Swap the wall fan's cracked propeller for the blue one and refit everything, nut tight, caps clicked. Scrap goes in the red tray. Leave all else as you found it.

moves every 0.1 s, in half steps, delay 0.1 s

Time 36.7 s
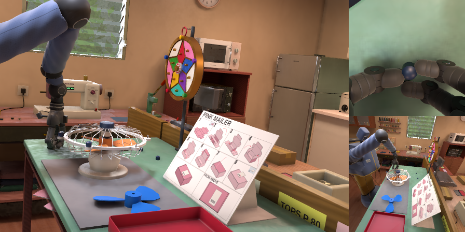C510 R380622659500600500509500600003t500485659i515518661m485503657e414477572

Rt500497500i500503500m500503500
Rt500496500i500504500m500505500
Rt500492501i500508500m500513501
Rt500493500i500509500m500515502
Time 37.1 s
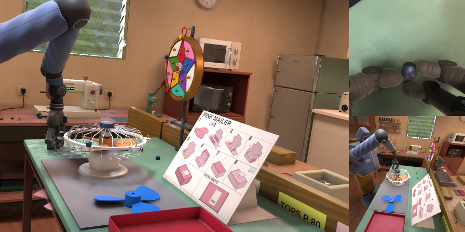C510 R380622658500600500509500600009t500482659i515521661m485506657e414477572

Ri500508499m500513502
Rt500497500i500505499
Rt500499500i500501500m500504501
Rt500501500i500496500
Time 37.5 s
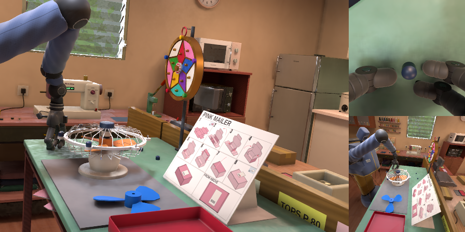C510 R380622659500600500509500600028t500475659i515530660m485521659e414477572

Rt500501500i500493501
Ri500493500
hold
Rt500502499i500500499m500499500
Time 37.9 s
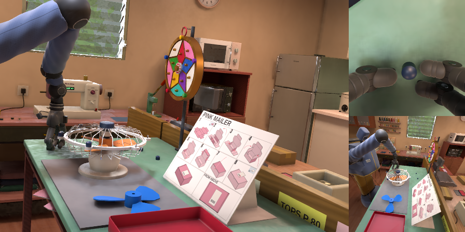C510 R380622659500600500509500600024t500476659i515524660m485522660e414477572

R498492502
R498478502t500500499i500501500m500499500
R498452500t500498500m500501500e485470483
R498422500m500502501e474452472
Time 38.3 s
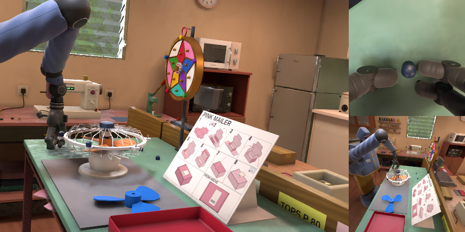C510 R380619659500600500509500600023t500477658i515524660m485521660e412474570

R498400500i500499500m500502500e469442462
R500390498500498500500e467442455
R505388490498494500500e468442447
R512390477498488500500e467444437
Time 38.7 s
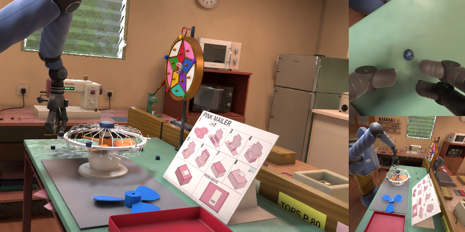C510 R380601658500600501509499600025t500476658i515523660m485523660e407464563

R523402460498480500500e470448422
R535416440500472500500e473454410
R542436423498464500500e479464400
R549454413498458500500e484474398
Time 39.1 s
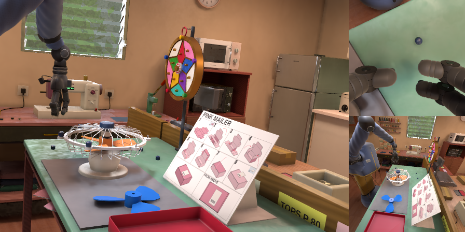C510 R387578648500600501491499600025t500476658i515523660m485523660e399451541

R553472408498454500500e487482401
R553482406498452500500e487488403
R553490404498454500500e487492407
R553492404498454500500e483496408
